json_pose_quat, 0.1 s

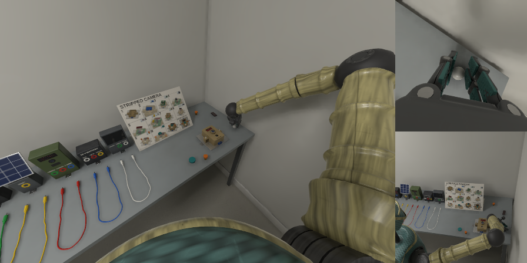R 814 -485 40, 39 -44 -81, -75 -66 0, 28. Base. Head -14 42. Camera 132 -21 652, 72 -18 -67, -24 -97 0
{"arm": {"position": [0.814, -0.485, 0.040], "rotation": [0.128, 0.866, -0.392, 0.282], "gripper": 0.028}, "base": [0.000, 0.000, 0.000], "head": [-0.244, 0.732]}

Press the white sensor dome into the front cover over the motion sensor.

{"arm": {"position": [0.814, -0.484, 0.073], "gripper": 0.018}}
